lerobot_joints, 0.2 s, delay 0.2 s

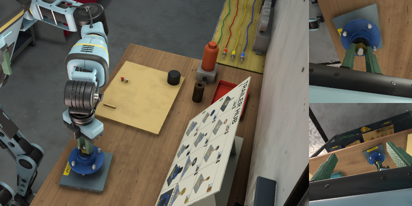R joints 150 43 -79 127 -47 100 -88, 286 -156 331, 0 0 -100, 0 100 0, 110. L joints 122 -6 -96 68 99 -86 -34, 506 -95 121, 1 0 -100, 96 -29 1, 22. Torso joints 424. Base. Camera 889 -693 992, -21 68 -70, 93 36 7
{"right_j1.pos": 150.2, "right_j2.pos": 42.5, "right_j3.pos": -78.6, "right_j4.pos": 127.4, "right_j5.pos": -47.2, "right_j6.pos": 100.0, "right_j7.pos": -88.5, "right_grip.pos": 100, "left_j1.pos": 121.7, "left_j2.pos": -5.7, "left_j3.pos": -95.9, "left_j4.pos": 67.6, "left_j5.pos": 98.6, "left_j6.pos": -86.4, "left_j7.pos": -34.1, "left_grip.pos": 20, "t1.pos": 423.8, "forward.pos": 0.0, "left.pos": 0.0, "turn_left.pos": 0.0}

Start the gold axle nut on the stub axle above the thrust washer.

{"right_j1.pos": 150.2, "right_j2.pos": 42.6, "right_j3.pos": -78.6, "right_j4.pos": 127.5, "right_j5.pos": -47.1, "right_j6.pos": 100.0, "right_j7.pos": -88.4, "right_grip.pos": 100, "left_j1.pos": 120.3, "left_j2.pos": -5.7, "left_j3.pos": -93.9, "left_j4.pos": 67.7, "left_j5.pos": 96.3, "left_j6.pos": -87.9, "left_j7.pos": -82.8, "left_grip.pos": 15, "t1.pos": 423.9, "forward.pos": -0.1, "left.pos": 0.1, "turn_left.pos": 0.0}
